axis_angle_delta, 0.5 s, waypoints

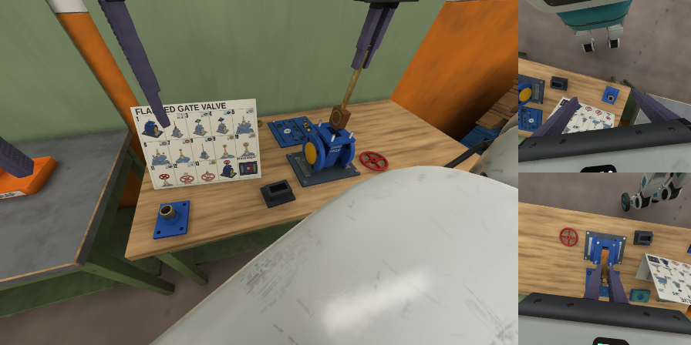R 381 -589 1178, 1 0 -100, 40 92 0, 15. L 373 -4 1213, 0 0 -100, 0 100 0, 128. Base. Head -38 49. Camera 133 -49 1333, 52 -40 -75, -61 -79 0

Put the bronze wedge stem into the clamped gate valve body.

right position: -0.1 0.2 -8.7; rotation: 0.76 0.60 -0.26 0.1; gripper: 0.0
left position: -0.1 0.1 0.0; rotation: -0.78 -0.63 0.07 0.1
